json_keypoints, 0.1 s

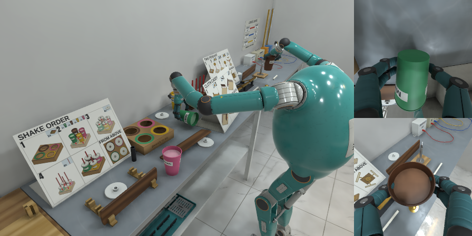R 595 -603 233, 61 -45 -66, -58 -81 1, 71, tips 0 -47 146, 12 42 147, -12 41 147. L 548 359 62, -10 -15 -98, 22 -97 12, 57, tips 0 37 145, 12 -36 146, -12 -39 147. Base. Camera -397 1184 722, 68 -56 -48, -64 -77 0
{"right": {"points": [522.0, -549.8, 312.3, 621.7, -566.1, 233.0, 568.4, -640.3, 234.0], "thumb": [0.0, -46.9, 145.6], "index": [11.5, 42.2, 146.6], "middle": [-11.5, 40.8, 146.7]}, "left": {"points": [559.9, 376.4, 179.6, 556.4, 321.3, 66.2, 539.3, 396.2, 56.8], "thumb": [0.0, 37.3, 145.2], "index": [11.5, -35.7, 146.4], "middle": [-11.5, -38.7, 146.8]}, "base": [0.0, 0.0, 0.000]}

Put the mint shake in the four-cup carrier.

{"right": {"points": [521.4, -549.7, 313.0, 617.0, -571.9, 234.0, 572.2, -634.3, 234.7], "thumb": [0.0, -25.8, 143.5], "index": [11.5, 24.1, 144.6], "middle": [-11.5, 23.6, 144.7]}, "left": {"points": [569.6, 382.9, 182.3, 559.5, 342.9, 65.3, 551.6, 404.7, 61.5], "thumb": [0.0, 14.7, 139.4], "index": [11.5, -17.7, 143.2], "middle": [-11.5, -18.9, 143.5]}, "base": [0.0, 0.2, 0.000]}
